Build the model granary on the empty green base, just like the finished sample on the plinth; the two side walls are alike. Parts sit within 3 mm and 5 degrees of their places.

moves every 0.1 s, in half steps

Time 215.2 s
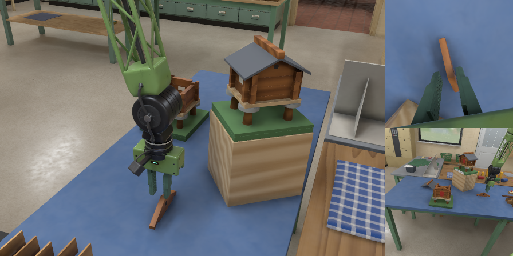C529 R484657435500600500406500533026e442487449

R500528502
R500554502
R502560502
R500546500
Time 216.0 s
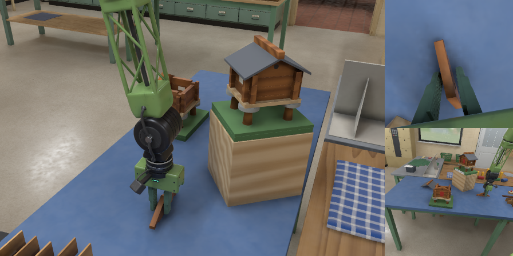C529 R484670436500600500406500533026e448498447

R500502500498500500474
R500500500
R500500500500500500500
hold
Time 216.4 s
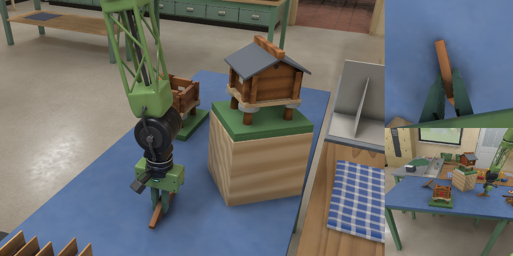C529 R484670436500600500406500533014e448498447

hold
hold
hold
hold
R502476502
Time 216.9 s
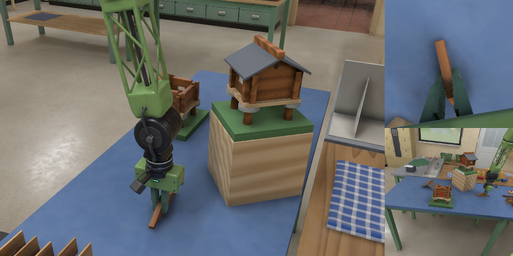C529 R483670436500600500406500533013e448498447

R502450504
R505424516
R510414533
R518414553
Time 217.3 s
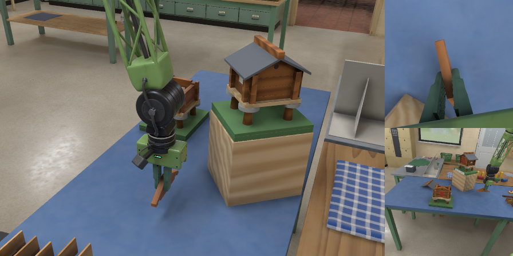C529 R485653441500600500406500533013e443486452

R523422569500502500500
R530438582
R532450588500502500500
R534460592
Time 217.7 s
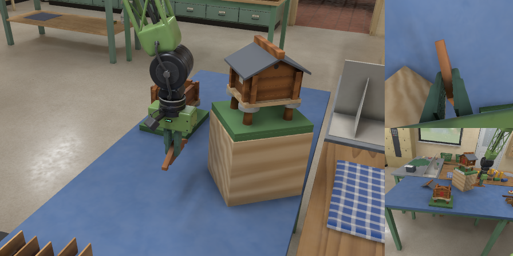C529 R491640459500600499406501534013e439475467

R533466596502502500500
R531466600502504500500
R527468600
R525470600500502500500
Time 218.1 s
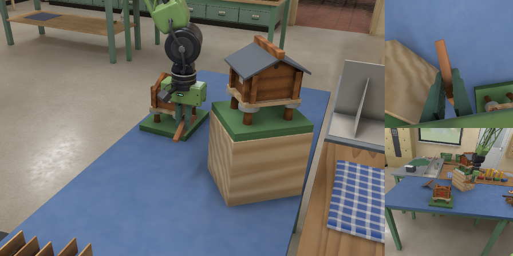C529 R497633481500600500407500536013e438471483

R521470601500502500500
R515468603500502500500
R509468604502502500500
R505468602502502500500
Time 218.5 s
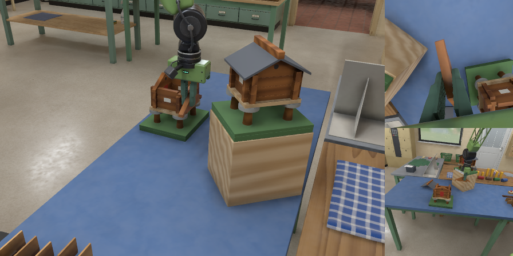C529 R500626503500600500407500538013e436468499

R501468602500502500500
R497470604500504500500
R495470603
R493468601
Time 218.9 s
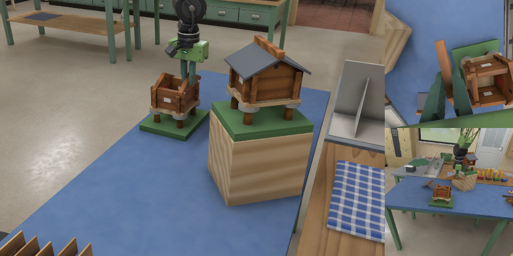C529 R499620525500600499408501540013e431464513

R491470603500502502500
R491476601
R492484591502502500500
R495500567
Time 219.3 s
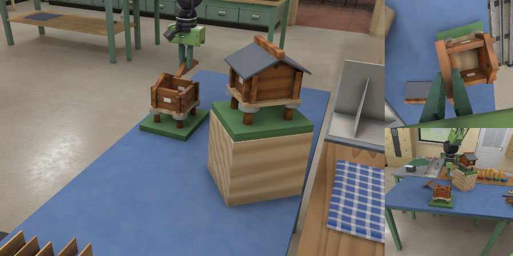C529 R497615546500600500409500541013e427462526

R497516540
R499516518500502500500
hold
hold
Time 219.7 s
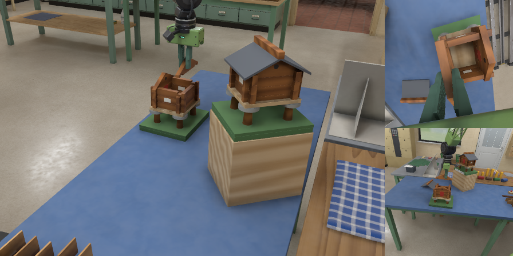C529 R496617550500600500409500542013e427464530

hold
hold
hold
R502520498
R502542498
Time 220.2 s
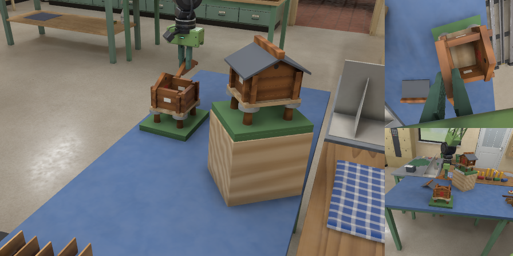C529 R497619549500600500409500542013e428465530

R502552500
R500548500
R498540500
R500532500
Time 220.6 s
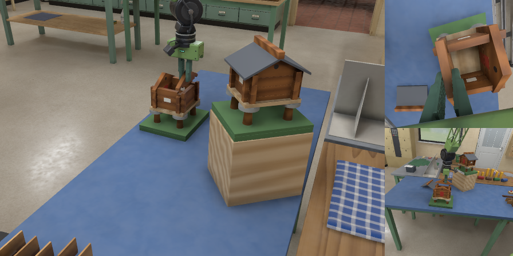C529 R497630549500600500409500542013e433471532

R500520500
R500514500
R500516500
R500518500
